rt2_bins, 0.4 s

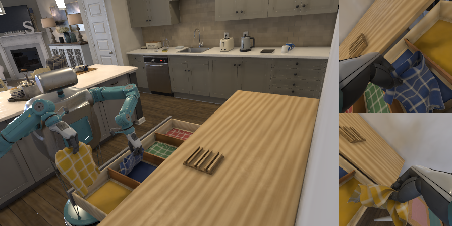R 581 -238 1117, 5 0 -100, 100 0 5, 2, tips 14 32 126, 22 47 124, 4 50 125. L 577 78 884, -26 0 -97, -97 0 26, 1, tips 15 -34 125, 19 -50 125, 4 -50 126. Base. Camera 1412 -599 1616, -56 71 -43, 81 58 -11

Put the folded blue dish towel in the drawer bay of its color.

0 128 128 128 128 128 128 255 128 128 128 128 128 128 128 128 128 147 126 108 128 124 128 255 128 128 128 128 128 128 128 128 128 128 128 128
